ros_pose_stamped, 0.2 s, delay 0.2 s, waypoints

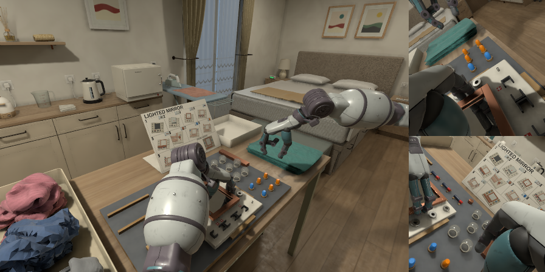R 652 -272 173, 0 0 -100, 94 35 0, 24, tips 21 27 153, 22 89 155, 9 54 93. L 698 2 55, 1 0 -100, -1 100 0, 119, tips 22 22 147, 30 -137 150, 6 -137 151. Base. Camera 315 440 599, 65 -62 -44, -68 -73 2
right_pose: {position: {x: 0.6517, y: -0.2723, z: 0.1735}, orientation: {x: 0.571, y: 0.821, z: -0.002, w: 0.002}}
right_gripper: {position: 0.0242}
right_thumb: {thumb_x: 0.0213, thumb_y: 0.0268, thumb_z: 0.1535}
right_index: {index_x: 0.0224, index_y: 0.0885, index_z: 0.1548}
right_middle: {middle_x: 0.0086, middle_y: 0.0544, middle_z: 0.0930}
left_pose: {position: {x: 0.6981, y: 0.0021, z: 0.0551}, orientation: {x: -0.006, y: 1.000, z: -0.002, w: 0.003}}
left_gripper: {position: 0.1190}
left_thumb: {thumb_x: 0.0218, thumb_y: 0.0220, thumb_z: 0.1472}
left_index: {index_x: 0.0298, index_y: -0.1366, index_z: 0.1498}
left_middle: {middle_x: 0.0059, middle_y: -0.1369, middle_z: 0.1512}
base: {forward: 0.0000, left: 0.0000, turn_left: 0.000}

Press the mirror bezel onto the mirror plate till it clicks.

right_pose: {position: {x: 0.6515, y: -0.2722, z: 0.1739}, orientation: {x: 0.573, y: 0.820, z: -0.003, w: 0.002}}
right_gripper: {position: 0.0247}
right_thumb: {thumb_x: 0.0216, thumb_y: 0.0262, thumb_z: 0.1534}
right_index: {index_x: 0.0223, index_y: 0.0888, index_z: 0.1549}
right_middle: {middle_x: 0.0086, middle_y: 0.0547, middle_z: 0.0933}
left_pose: {position: {x: 0.6978, y: 0.0022, z: 0.0530}, orientation: {x: -0.003, y: 1.000, z: -0.007, w: 0.000}}
left_thumb: {thumb_x: 0.0199, thumb_y: 0.0091, thumb_z: 0.1502}
left_index: {index_x: 0.0295, index_y: -0.1231, index_z: 0.1536}
left_middle: {middle_x: 0.0058, middle_y: -0.1270, middle_z: 0.1530}
